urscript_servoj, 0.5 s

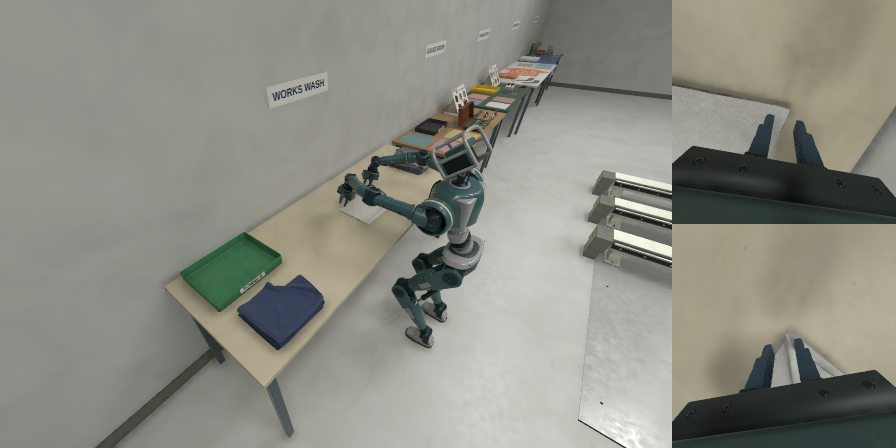R joints 97 15 -113 50 -81 65 -103, 673 -152 73, 29 0 -96, -64 -74 -19, 29. L joints 97 13 -113 52 -83 66 -47, 663 132 73, 28 2 -96, 96 6 28, 29. Torso joints 321. Base. Camera -285 1310 1110, 51 -59 -62, -77 -64 -2
servoj([1.6872, 0.2592, -1.9639, 0.8665, -1.4142, 1.1300, -1.7980]) # right
rq_move(189) # right
servoj([1.6969, 0.2340, -1.9651, 0.9114, -1.4415, 1.1500, -0.8267]) # left
rq_move(189) # left
set_torso([0.321])
set_base([0.000, 0.000, 0.0000])

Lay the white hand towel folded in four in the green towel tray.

servoj([1.7792, 0.3299, -1.9252, 0.9843, -1.3726, 1.2589, -1.9718]) # right
rq_move(165) # right
servoj([1.8139, 0.2804, -1.9542, 1.0708, -1.3860, 1.2868, -0.4209]) # left
rq_move(164) # left
